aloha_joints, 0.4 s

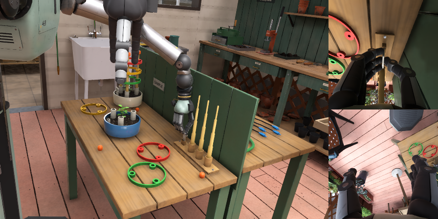R joints 1 133 10 122 -72 41 43, 386 -405 1238, 0 0 -100, 0 100 0, 126, tips 0 -75 145, 23 74 147, 0 74 147, -23 74 147. L joints 76 21 -112 52 -50 12 -29, 660 184 806, 9 -19 -98, 91 42 0, 0, tips 0 9 144, 23 -7 146, 0 -8 147, -23 -7 146. Torso joints 823. Base. Camera 404 -933 1363, 12 92 -38, 99 -10 10
[1.326, 0.369, -1.953, 0.901, -0.864, 0.203, -0.511, 0.00, 0.000, 0.009, 0.144, 0.023, -0.007, 0.146, 0.000, -0.008, 0.147, -0.023, -0.007, 0.146, 0.021, 2.314, 0.173, 2.138, -1.248, 0.708, 0.747, 1.00, 0.000, -0.075, 0.145, 0.023, 0.074, 0.147, 0.000, 0.074, 0.147, -0.023, 0.074, 0.147, 0.823, 0.000, 0.000, 0.000]

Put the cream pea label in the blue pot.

[1.351, 0.537, -1.918, 1.159, -0.865, 0.203, -0.425, 0.00, 0.000, 0.000, 0.140, 0.023, -0.002, 0.144, 0.000, -0.001, 0.144, -0.023, -0.002, 0.145, 0.022, 2.314, 0.173, 2.139, -1.249, 0.708, 0.748, 1.00, 0.000, -0.075, 0.145, 0.023, 0.074, 0.147, 0.000, 0.074, 0.147, -0.023, 0.074, 0.147, 0.823, 0.000, 0.000, 0.000]
